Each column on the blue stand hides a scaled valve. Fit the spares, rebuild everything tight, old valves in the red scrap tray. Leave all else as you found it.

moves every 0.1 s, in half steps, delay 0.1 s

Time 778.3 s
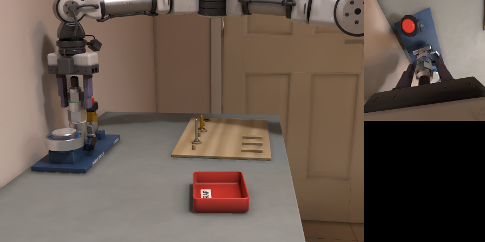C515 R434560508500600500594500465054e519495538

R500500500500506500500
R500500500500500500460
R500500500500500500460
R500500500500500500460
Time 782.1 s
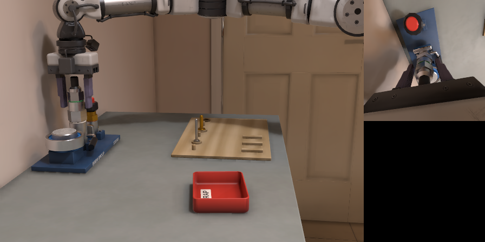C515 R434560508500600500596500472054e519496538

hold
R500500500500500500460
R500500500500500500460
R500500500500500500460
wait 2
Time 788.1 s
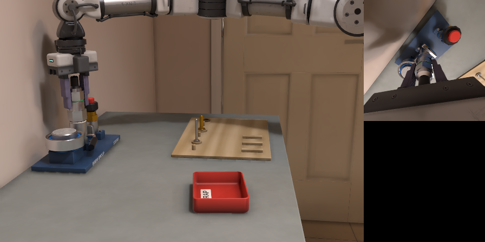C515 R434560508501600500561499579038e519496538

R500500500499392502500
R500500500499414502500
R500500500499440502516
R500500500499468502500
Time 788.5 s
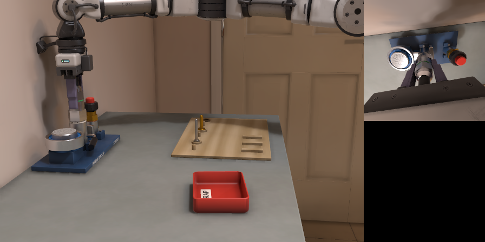C515 R434559508501600500500500600038e519497538

hold
hold
R500500500500500500500
hold
R500500500500508500500
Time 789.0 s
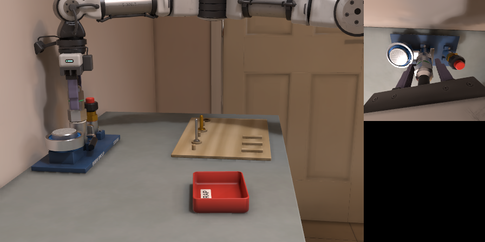C515 R434560508500600500490500600054e519497538

R500500500500546500500
R500500500500590500500
R500500500500616500500
R500500500500622500500
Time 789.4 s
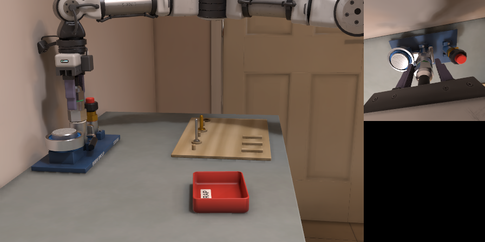C515 R434560508500600500519500598054e519497538

R500500500498622499500
R500500500498622499500
R500500500498622499500
R500500500500622500500
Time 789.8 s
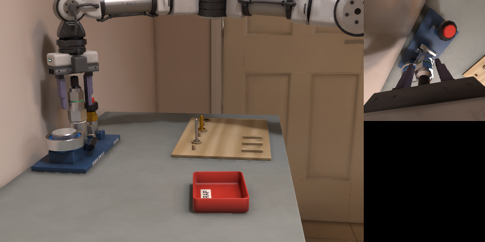C515 R434560508500600500580500560054e519496538

R500500500500622500500
R500500500500614500500
R500500500500576500500
R500500500500532500500
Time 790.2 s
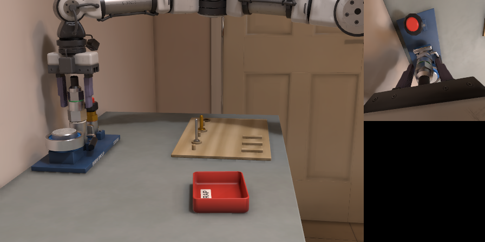C515 R434560508500600500596500472054e519495538

hold
R500500500500500500460
R500500500500500500460
R500500500500500500460
hold
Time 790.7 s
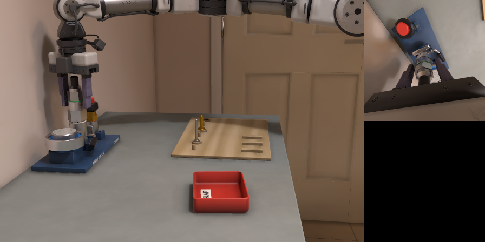C515 R434560508500600500591500459054e519495538

R500500500500500500460
hold
R500500500500492500500
R500500500500456500500
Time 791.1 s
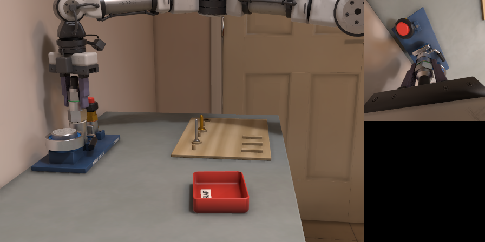C515 R434560508500600500591500459038e519495538

R500500500500418500500
R500500500500394500500
R500500500500388500500
R500500500500386500500
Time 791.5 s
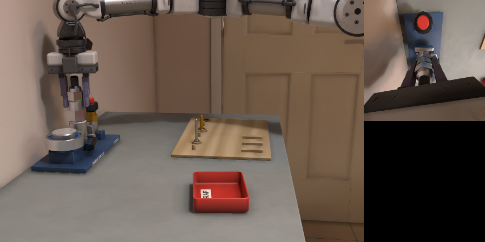C515 R434560508500600500600500503038e519495538

R500500500502386501500
R500500500502388501500
R500500500502388501500
R500500500500386500500
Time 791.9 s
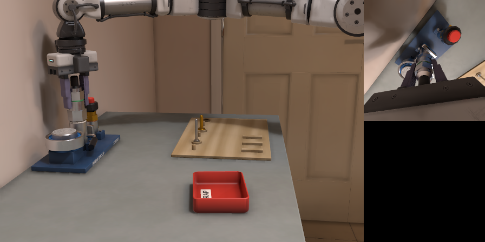C515 R434559508501600500562499579038e519497538

R500500500499390502500
R500500500499412502500
R500500500500440500516
R500500500500468500500
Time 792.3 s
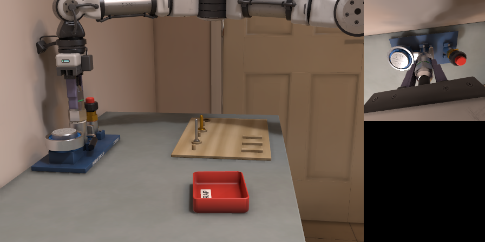C515 R434559508501600500499500600038e519497538

hold
hold
R500500500499508502500
R500500500500548500500
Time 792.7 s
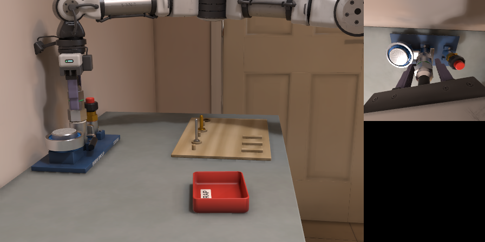C515 R434560508501600500490500600054e519498538

R500498500500590500500
R500498500500616500500
R500500500500622500500
R500502500498622499500
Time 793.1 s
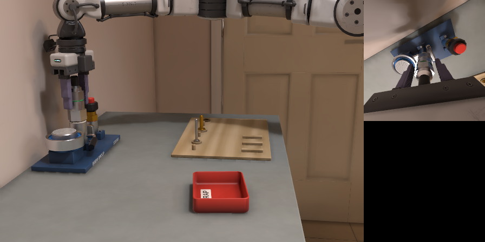C515 R434559508500600500548500587054e519497538

R500502500498622499500
R500500500498622499500
R500498500500622500500
R500500500500622500500
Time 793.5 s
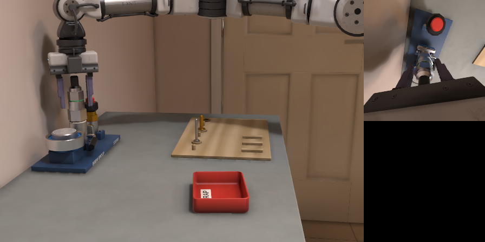C515 R434560508500600500595500532054e519496538

R500500500500614500500
R500500500500576500500
R500500500500532500500
R500500500
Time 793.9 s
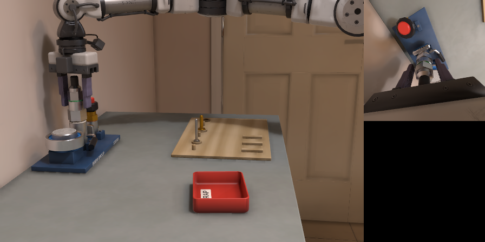C515 R434559508500600500592500461054e519495538

R500500500500500500460
R500500500500500500460
R500500500500500500460
hold
hold
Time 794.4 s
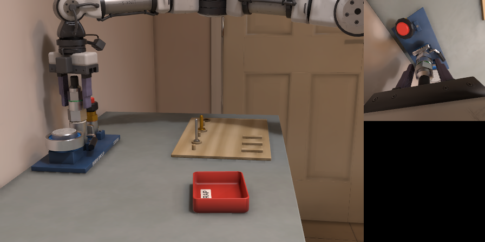C515 R434559508500600500591500459050e519495538

R500500500500500500460
R500500500500500500490
R500500500500500500490
R500500500500492500490
R500500500500456500500
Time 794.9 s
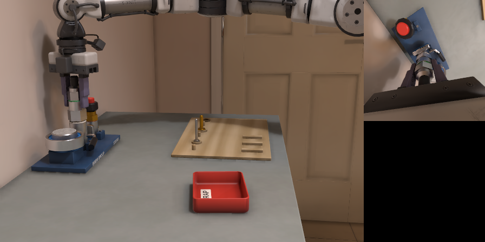C515 R434559508500600500591500459038e519495538

R500500500500416500500
R500500500500394500500
R500500500500388500500
R500500500500388500500
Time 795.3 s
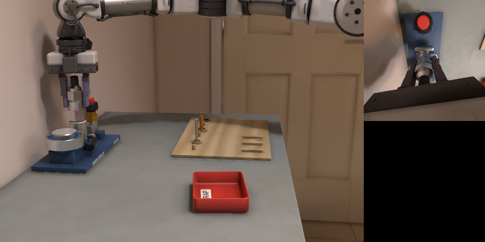C515 R434559508500600500599500513038e519496538

R500500500502386501500
R500500500502388501500
R500500500501388503500
R500500500499388502500
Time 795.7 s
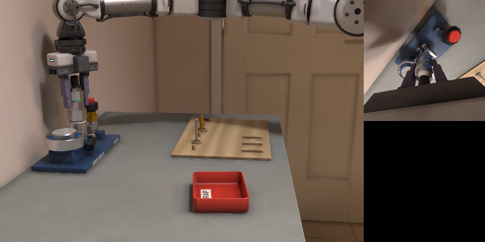C515 R434559508501600500562499579038e519497538

R500500500500390500500
R500500500500412500500
R500500500500438500517
R500500500500468500500
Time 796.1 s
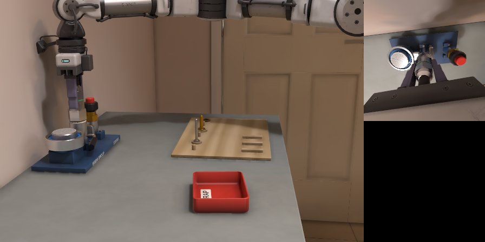C515 R434559508501600500500500600038e519497538

hold
hold
hold
hold
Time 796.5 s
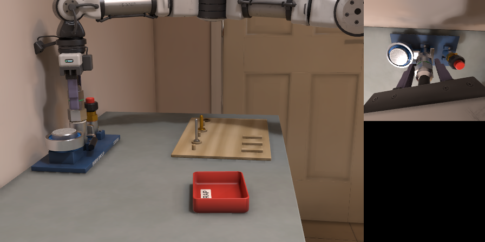C515 R434559508501600500490500600055e519498538

R500500500500508500500
R500500500500546500500
R500500500500590500500
R500498500500616500500
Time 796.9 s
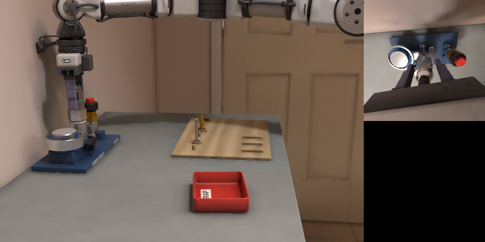C515 R434559508501600500510500600055e519498538

R500500500500622500500
R500500500498622499500
R500502500498622499500
R500500500500622500500
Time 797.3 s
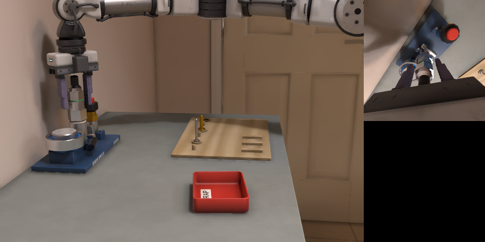C515 R434559508501600500573499568055e519497538

R500500500500622500500
R500500500500622500500
R500500500498614499500
R500500500500576500500
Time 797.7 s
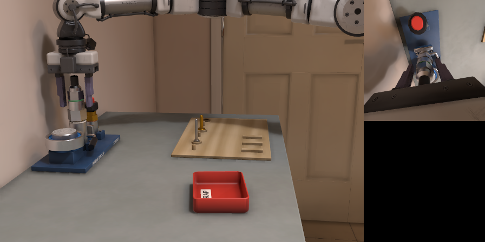C515 R434559508500600500598500481055e519496538

R500500500500532500500
hold
R500500500500500500460
R500500500500500500460
R500498500500500500460
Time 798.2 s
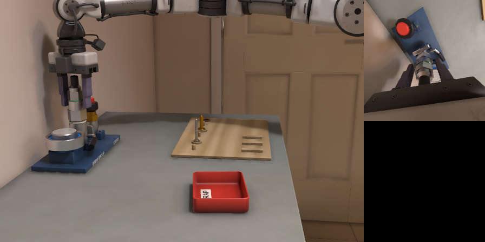C515 R434559508500600500591500459055e519495538

hold
R500500500500500500460
R500500500500500500490
R500500500500500500490
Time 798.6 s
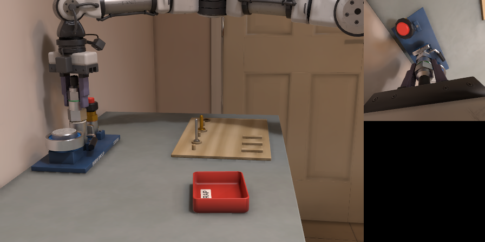C515 R434559508500600500591500458038e519495538

R500500500500498500490
hold
R500500500500500500500
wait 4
R500500500500458500500
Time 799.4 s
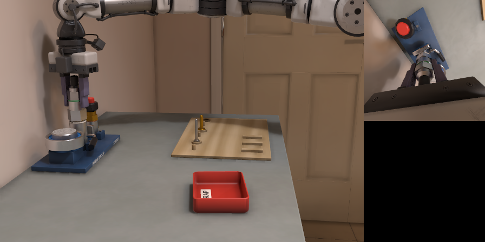C515 R434559508500600500591500459038e519495538

R500500500500414500500
R500500500500388500500
R500500500502388501500
R500500500501388503500
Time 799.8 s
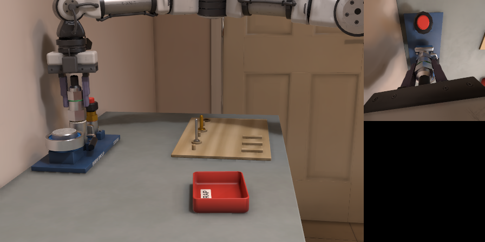C515 R434559508501600500599499514038e519496538

R500500500499388502500
R500500500499386502500
R500500500499386502500
R500500500499386502500
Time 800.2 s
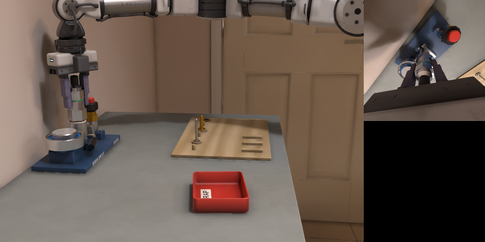C515 R434559508501600500561499579038e519497538

R500500500499392502500
R500500500499412502500
R500500500499440502517
R500500500499468502500
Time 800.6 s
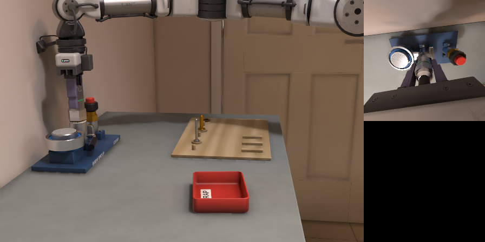C515 R434559508501600500499500600038e519498538

hold
hold
hold
hold
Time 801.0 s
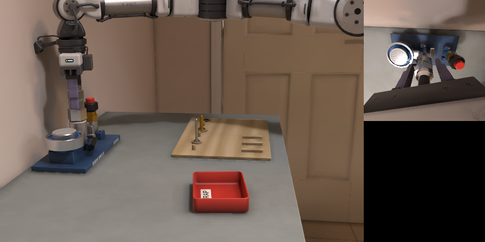C515 R434559508500600500490500600055e519498538

R500500500500508500500
R500500500500546500500
R500500500500590500500
R500498500500616500500
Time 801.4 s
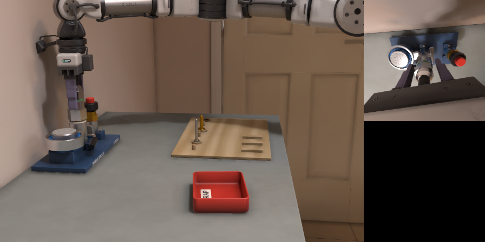C515 R434559508500600500510500600055e519498538

R500500500498622499500
R500500500498622499500
R500502500498622499500
R500500500500622500500
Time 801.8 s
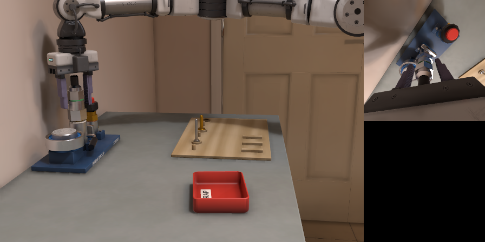C515 R434559508500600500580500560055e519497538

R500500500500622500500
R500500500500622500500
R500500500498614499500e499488497
R500500500498576499500
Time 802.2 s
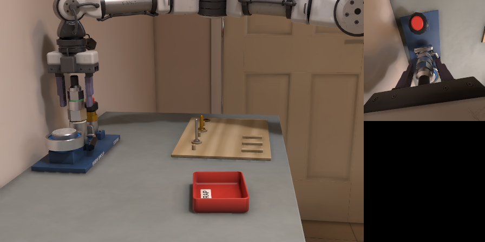C515 R434559508500600500600500491055e519496538

R500498500500532500500
hold
R500500500500500500460
R500500500500500500460
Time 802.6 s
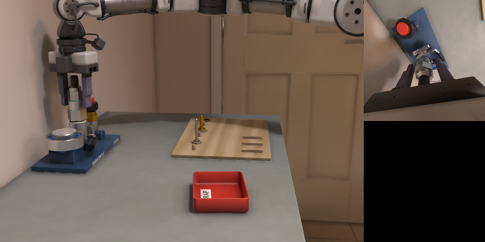C515 R434559508500600500591500459055e519494538

R500500500500500500460
hold
R500500500500500500460
R500500500500500500462
R500500500500492500500
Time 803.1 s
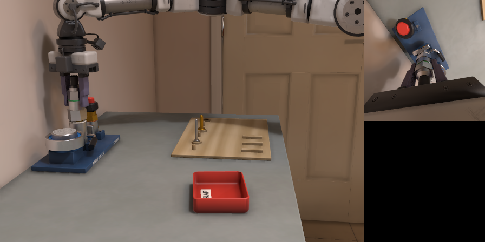C515 R434559508500600500591500459038e519494538

R500500500500456500500
R500500500500418500500
R500500500500394500500
R500500500500388500500
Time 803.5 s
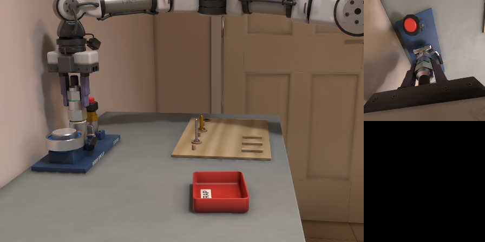C515 R434559508500600500599500485038e519495538

R500500500502386501500
R500500500502386501500
R500500500502386501500
R500500500500388500500
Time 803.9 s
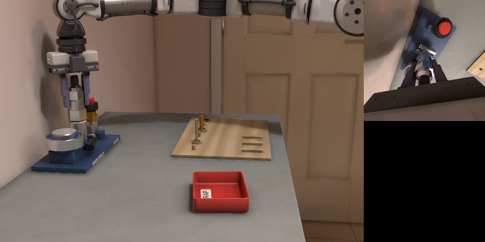C515 R434559508501600500581499558038e519496538

R500500500499388502500
R500500500499392502500
R500500500499412502500
R500500500499438502517
